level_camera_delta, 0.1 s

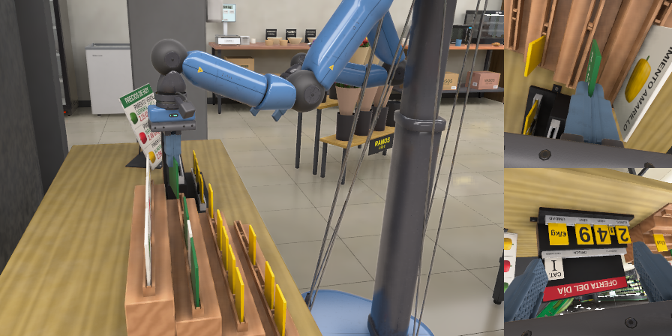R 49 326 1426, -55 66 -52, 67 -2 -74, 94. L -170 325 941, -1 100 0, -94 -1 -34, 3. Base. Camera 1383, 1 34 94, 100 -2 0

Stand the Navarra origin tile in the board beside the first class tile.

R500500500 L508483537497502507497 B500500500
